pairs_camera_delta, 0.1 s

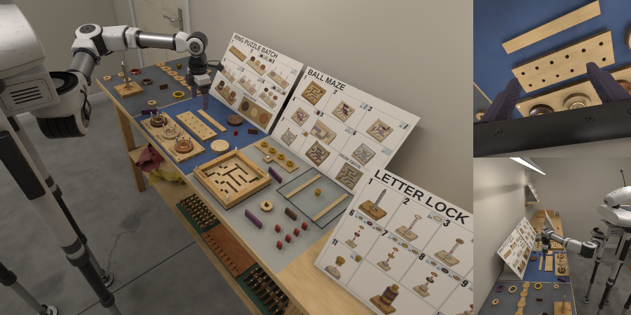R -147 -226 1134, -5 75 66, 49 59 -64, 92. Base. Camera 696, 4 -75 -66

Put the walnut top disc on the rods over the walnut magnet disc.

position x=+54 y=-4 z=+7 rotation rx=+0.1 ry=+2.5 rz=+1.3 | base forward=+0 left=+0 turn_left=+0.0
